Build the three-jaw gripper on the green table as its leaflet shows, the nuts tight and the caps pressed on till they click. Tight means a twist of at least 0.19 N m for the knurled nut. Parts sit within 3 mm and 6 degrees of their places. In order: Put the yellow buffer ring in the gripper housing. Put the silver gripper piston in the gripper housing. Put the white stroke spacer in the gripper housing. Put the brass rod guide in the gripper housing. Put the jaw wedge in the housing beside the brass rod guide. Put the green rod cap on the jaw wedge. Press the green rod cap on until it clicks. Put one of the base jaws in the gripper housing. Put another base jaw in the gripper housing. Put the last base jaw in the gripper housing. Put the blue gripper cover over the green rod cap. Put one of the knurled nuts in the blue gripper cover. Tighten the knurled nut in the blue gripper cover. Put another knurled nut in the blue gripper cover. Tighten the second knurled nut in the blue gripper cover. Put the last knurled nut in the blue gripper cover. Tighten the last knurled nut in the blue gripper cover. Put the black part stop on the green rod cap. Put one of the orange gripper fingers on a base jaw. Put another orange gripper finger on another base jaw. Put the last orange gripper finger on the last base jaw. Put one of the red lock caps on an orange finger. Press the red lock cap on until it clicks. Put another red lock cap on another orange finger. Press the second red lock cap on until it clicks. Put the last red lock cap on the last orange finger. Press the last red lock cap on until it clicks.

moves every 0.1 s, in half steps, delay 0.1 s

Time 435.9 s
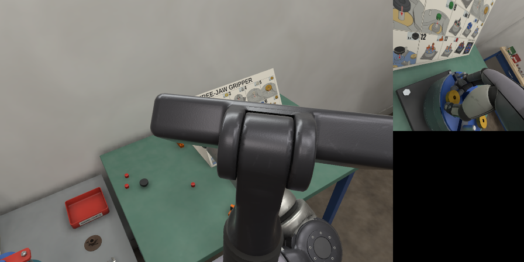C540 R535693429500600500577500564020t512523604i520555605m505556605r492534554e505600358

R497498497500646500500t502512497
R497498497501650498500t502514496i499492498m500496499r500500498
R498498496500652500500t503516495i498491497m500495498r500500498
R498498496500652500500m499494498r500500498
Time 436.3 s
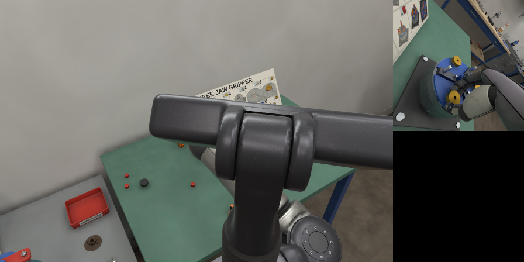C540 R535693430500600501599501485019t512524604i520555605m506557605r492534551e505614365

R500498494498644499500i498490497m499493498r500500498
R500496494498602499500r500501498
R500496494498556499500
hold
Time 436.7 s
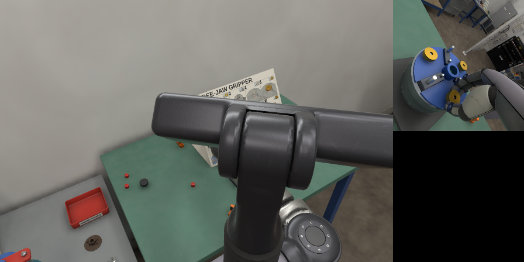C540 R535693430500600500570500428018t512524604i520555605m505556605r492534549e517624375

Rt502510498i499492498m500497499r500501498
Rt502511497
Rt501513496i498491497m500496498
Rt501507498i499495499m500498499
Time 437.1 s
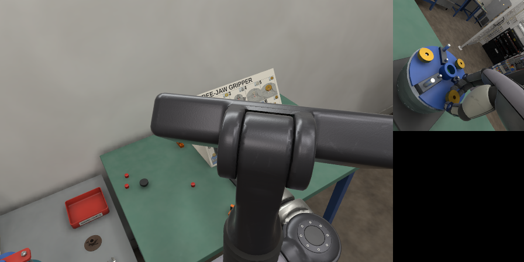C540 R535693429500600500567500426019t513524604i520555605m505556605r491535547e518625375

R498496496500498500500t500501500i500501500m500500501r500499501
R498496496500494500500t500499500i500502500m500502500
R498496496500490500500t500498500i500503500m500503500r500500501
R500498497500468500500t500498500
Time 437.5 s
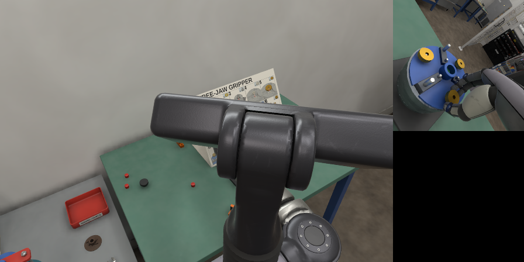C540 R535693429500600500569500428023t514522604i520558606m505558605r492535548e517624375

R500498497500430500500m500501500
R500498497500398500500t500498500i500502500r500500502
R497496497500378500500t499498500r500499504
R498496496500370500500i500501500m500501500r500499505e442424436
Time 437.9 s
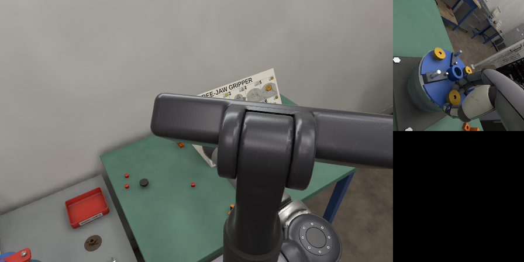C540 R535693429499600500595501468027t513520604i520560606m505559605r492535550e507617368

R500496494501368498500r500499505
R500496494501368498500
R500496494501368498500m501501501
R500498497501388498500t500505500i500494500r500500501
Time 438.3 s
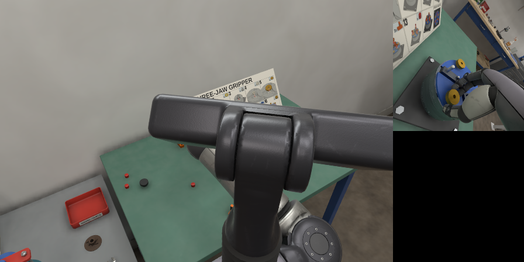C540 R535693429500600500591500541027t513519604i520560606m505559605r492534555e502604359

R498500499500428500500
Ri500493500
R496498499500496500500t500499500i499497499m500499500
R498498499500534500500t500506499i499495499m500496499
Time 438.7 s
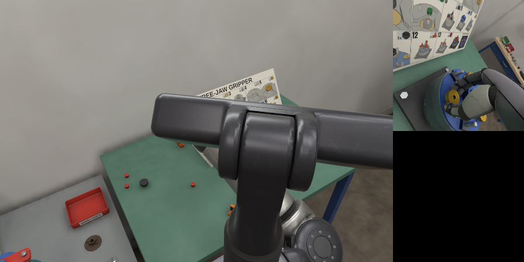C540 R535693429500600500574500567023t513522605i521556606m505559606r492534555e504600358

R498498499500580500500t501512496i498492497m500493497r500500498
R498498499500620500500t501512497m500494498e488564527
R497498497500642500500t502512497i499492498r500500497
R498498499501650498500t502513497i499491498m499495499
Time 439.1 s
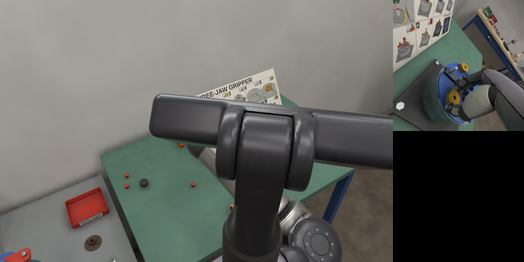C540 R535693429499600500599501517019t511524604i520555605m506556605r492534553e503608361

R498498496501652498500t503515496i499490497m499494498r500500498
R498498496500652500500t503516495m500493498r500500498
R498498496499652502500i498489497r500500498
R501496496497624500500r500500498
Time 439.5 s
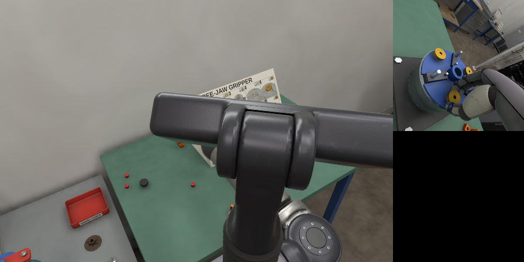C540 R535693430500600501576501435018t512525604i521555606m506557605r492534551e514622373

R501496496497578500500t503515495r500501498
hold
R498496496500512500500
Rt503511497i498492497m499496498r500501498
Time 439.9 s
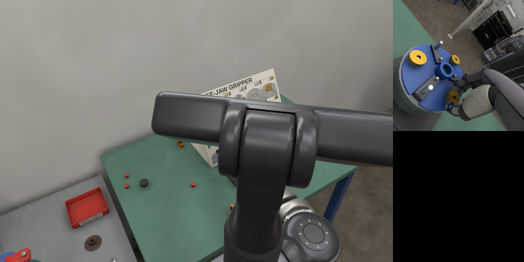C540 R535693429500600500550500414018t512524604i521555606m506556605r492535549e523629378

hold
hold
R498496496t502509498i498494498m500497499r500501500
R498496496500498500500t500503500i499498500m500499500r500500501
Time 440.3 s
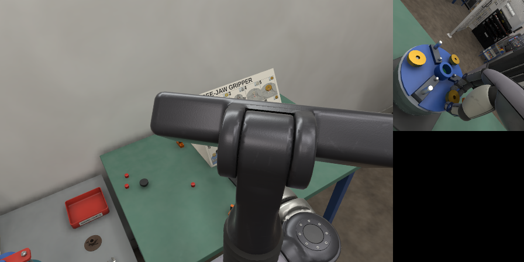C540 R535693429500600500550500413019t513524604i521555605m505556604r492536547e524629378

R498496496500494500500t500499500i500501500m500501500
R498498496500482500500t500498500i501502500m500502500
R498498496500444500500t500497500i500503500m500504500
R497498497502400501500i500502500m500503500
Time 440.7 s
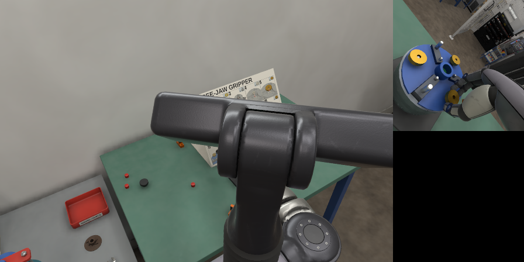C540 R535693429500600500559500419024t513521605i521557606m505558605r492536548e521627377

R497496497500368500500i500502500m500501500
R498494496501354498500i500502500r500499503
R501494496501350498500
R502496494501348498500
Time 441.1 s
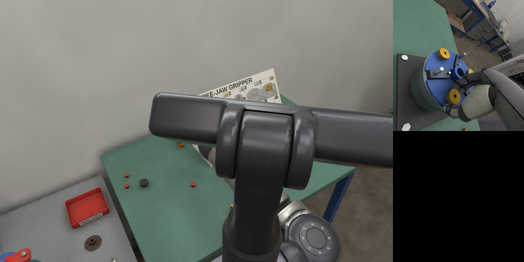C540 R535693429499600500599501484027t513520605i521560606m505559605r492535550e505614366

R501496496501348498500
R500496494503354497500t500505500i499494500r500499505
R500498497501394498500t500506500i499493500m501503501
R498500496501440498500i499493500
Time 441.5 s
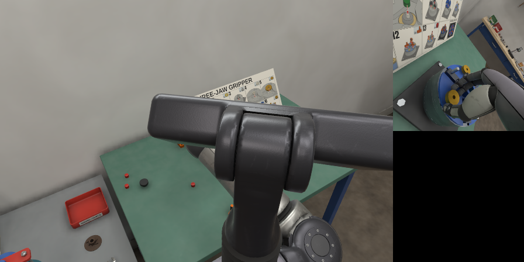C540 R535693429500600500580500560022t513523605i520557606m505559605r492534554e503601358

R497498497500482500500t500501499i499497499
R497498497500510500500t500507498i499495498m500497499r500500499
R498498499500556500500t500514496i499491497m500494498r500500497e486530507
R498498499500600500500t501517495i499489497m500492498
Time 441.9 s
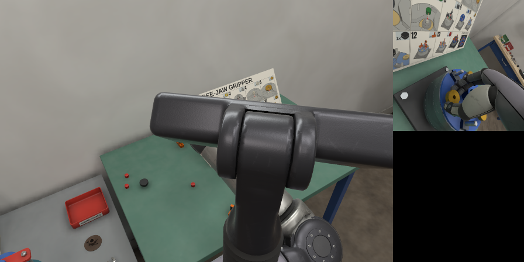C540 R535693429500600500580500560020t513524604i520556606m505557604r492534554e503601358

R498498499500634500500
R498498499500648500500i498490497r500500498
R500498497500650500500r500500498
R500498497498652499500t504516495m499494498r500500498
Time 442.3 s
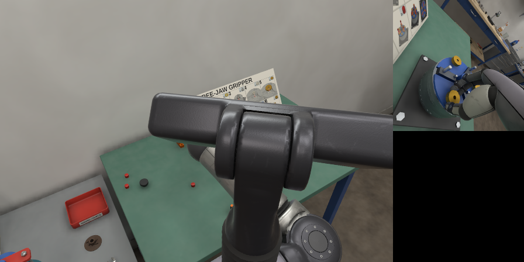C540 R535693430499600500599501485018t511525604i521555606m506557605r492534551e505614365

R500498494498652499500r500500498
R500498494498644499500
R500498494498602499500i498489497r500501498
R500496494497556500500
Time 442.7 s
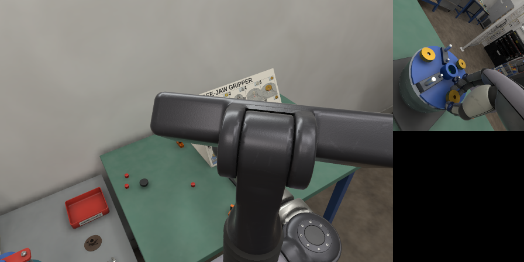C540 R535693430500600500558500418018t512525604i521555606m505556605r492534549e520627377

hold
Rt503514496i498491498m500496499r500501499
R500498494t503516495i498490497m500495498
Rr500501499
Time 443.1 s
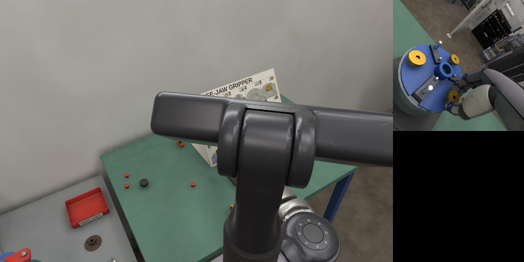C540 R535693429500600499550499413018t513525604i521555606m505556605r492535548e523629378

Rt501509498i499495499m500498499
R498498496502498501500t499500500i500501500m500501500r500499501
R498498496502494501500t500499500i500502500m500502500r500499501
R498498496500490500500t500498500i500503500m500503501
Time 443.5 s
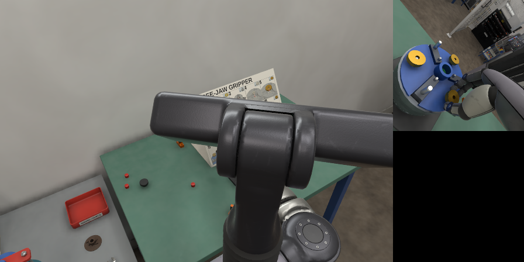C540 R535693429500600500551500414021t513523605i521556606m505557604r492535548e523629378

R498498496500464500500t500497500i500504500m500504501
R498498499500422500500m500502500
R497498497502382501500m500499500
R498496496501360498500t500498500m500499500r500499503
